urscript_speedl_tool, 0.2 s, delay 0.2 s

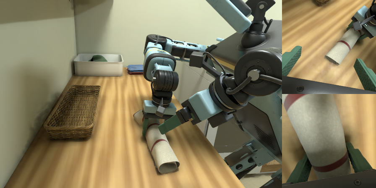R 70 408 633, -11 99 0, -99 -11 -12, 63. L 105 224 405, -44 74 51, 75 0 66, 104. Base. Camera 429, 2 37 93, 100 -5 0

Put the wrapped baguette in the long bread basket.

speedl(in_tool([-0.066, 0.117, -0.121, -0.11, -0.03, 0.00]), a=5) # right
rq_move(122) # right
speedl(in_tool([0.000, 0.000, 0.000, 0.00, 0.00, 0.00]), a=5) # left
rq_move(14) # left
set_base([0.000, 0.000, 0.00])
